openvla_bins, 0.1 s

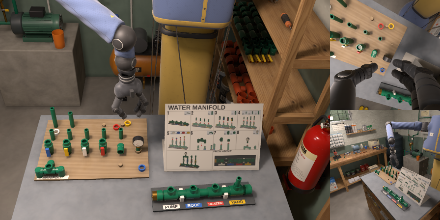R -142 11 1506, 1 73 69, 91 -29 29, 37, tips 0 -30 176, 15 29 178, -15 29 178. Base. Camera 2092, 5 -73 -68

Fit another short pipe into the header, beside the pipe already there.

119 125 138 128 128 128 63 128 128 128 128 128 128 128 128 128 128 128 128
